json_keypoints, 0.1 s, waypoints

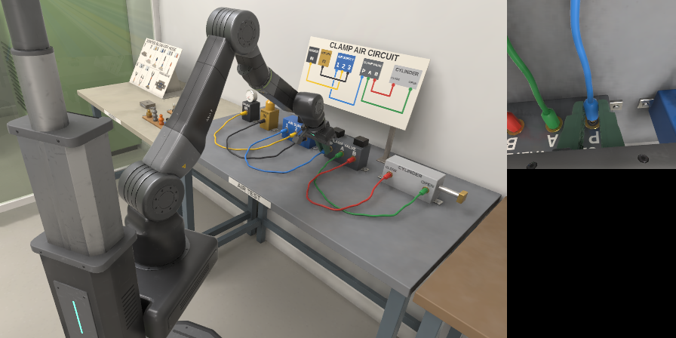R 646 -322 49, 47 -24 -85, 46 89 0, 15. Base. Camera -554 -466 603, 83 28 -48, 34 -94 4
{"arm": {"points": [589.3, -293.2, 150.1, 638.1, -337.8, 48.4, 654.1, -307.2, 48.6]}, "base": [0.0, 0.0, 0.000]}

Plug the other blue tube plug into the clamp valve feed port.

{"arm": {"points": [592.3, -293.8, 149.0, 645.8, -333.8, 48.8, 655.3, -316.1, 48.8]}, "base": [0.4, -0.2, 0.000]}
